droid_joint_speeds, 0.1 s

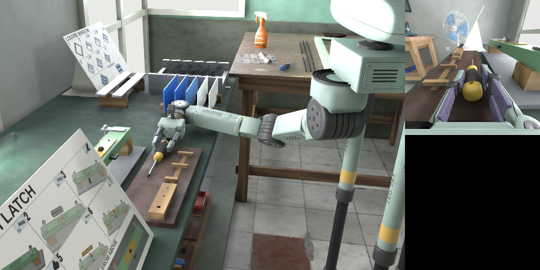R joints 82 59 -68 63 138 -104 92, 668 -256 840, 22 97 -10, 98 -22 0, 32. Torso joints 618. Base. Camera 599 956 1419, -4 -91 -41, -100 4 1

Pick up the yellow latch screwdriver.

[0.19, 0.23, 0.05, 0.54, -0.09, 0.23, 0.52, 0.82, 0.002, 0.000, 0.000, 0.00]
